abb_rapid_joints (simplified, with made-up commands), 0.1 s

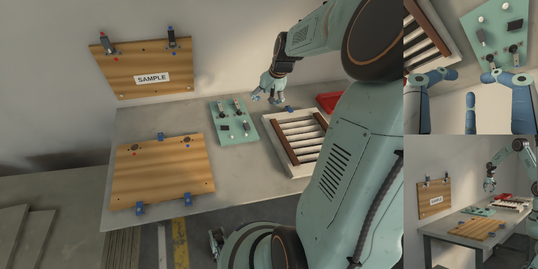R joints 16 19 101 0 40 -51, 510 -153 184, 20 -9 -97, 80 59 11, 43, tips 0 -34 138, 24 13 133, -24 13 132. Torso joints 290. Base. Camera 42 198 679, 55 -10 -83, -17 -98 0
MoveAbsJ [15.9,19.3,101.0,0.1,40.3,-51.4], v10, fine, tool0;
g_MoveTo 43.1;
Set_thumb [0.0,-33.9,137.6];
Set_index [23.8,13.5,132.6];
Set_middle [-23.9,13.4,132.4];
Set_torso [289.9];
Set_base [0.0,0.0,0.0];

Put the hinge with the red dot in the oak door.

MoveAbsJ [12.3,27.7,93.4,-2.8,42.9,-48.2], v400, fine, tool0;
g_MoveTo 40.6;
Set_thumb [0.0,-29.1,133.2];
Set_index [24.6,13.8,133.0];
Set_middle [-24.2,13.7,132.8];
Set_base [-0.1,0.2,0.0];
